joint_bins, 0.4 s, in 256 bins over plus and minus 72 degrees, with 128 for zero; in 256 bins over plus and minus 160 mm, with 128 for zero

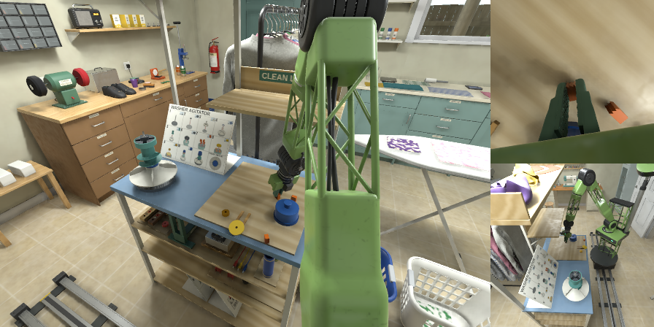R joints 19 31 130 69 9 -96, 691 -179 24, 30 5 -95, 16 -99 0, 13. Torso joints 566. Base. Head -17 33. Camera 26 168 667, 80 -25 -55, -29 -96 0

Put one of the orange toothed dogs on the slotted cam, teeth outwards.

121 120 127 83 131 181 0 128 128 128 128 128 128
